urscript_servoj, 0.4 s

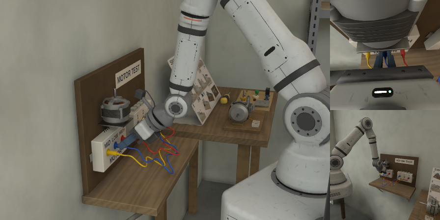R joints -7 35 133 -26 -39 7, 582 128 118, 67 36 -65, 48 -88 0, 12. Torso joints 544. Base. Camera -320 820 619, 68 -65 -33, -69 -72 -1
servoj([-0.1256, 0.6179, 2.3176, -0.4587, -0.6751, 0.1217])
rq_move(228)
set_torso([0.544])
set_base([0.000, 0.000, 0.0000])

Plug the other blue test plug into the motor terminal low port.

servoj([-0.1258, 0.6192, 2.3158, -0.4601, -0.6739, 0.1231])
rq_move(200)
